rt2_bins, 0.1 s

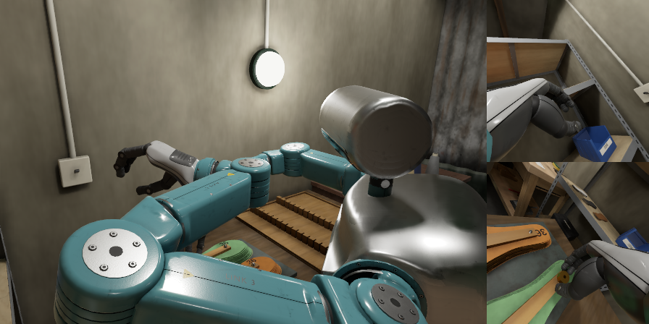R 535 -124 72, 0 0 -100, 14 99 0, 28, tips 15 25 124, 24 68 126, 6 68 125. L 505 124 392, 83 5 -55, -52 -25 -81, 31, tips 15 -24 124, 24 -70 125, 6 -70 125. Base. Camera 101 594 614, 35 -89 -30, -93 -37 0

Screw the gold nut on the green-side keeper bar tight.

0 128 128 128 128 128 171 190 128 130 128 128 125 128 128 126 128 128 128 128 128 128 128 171 128 128 128 128 128 128 128 128 128 128 128 128
